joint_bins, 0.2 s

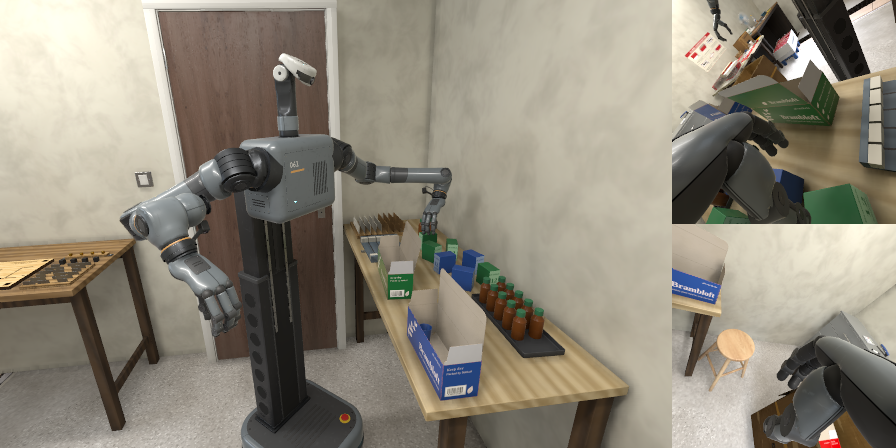R joints -51 41 51 142 75 -70 -7, 298 -479 1152, 0 0 -100, 100 9 0, 46, tips 16 16 124, 26 78 125, 6 78 125, -15 78 121. L joints -20 63 25 79 102 -102 -116, 292 599 1014, 9 -2 -100, 1 100 -2, 77, tips 16 0 123, 28 -93 125, 6 -93 125, -17 -94 121. Torso joints 834. Base. Camera 848 -795 1535, -58 75 -32, 79 61 -3

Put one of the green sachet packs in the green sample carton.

128 128 128 128 128 128 128 121 128 128 128 128 128 128 128 128 128 128 128 128 144 138 101 104 127 125 89 203 128 128 128 128 128 128 128 128 128 128 128 128 128 128 128 128
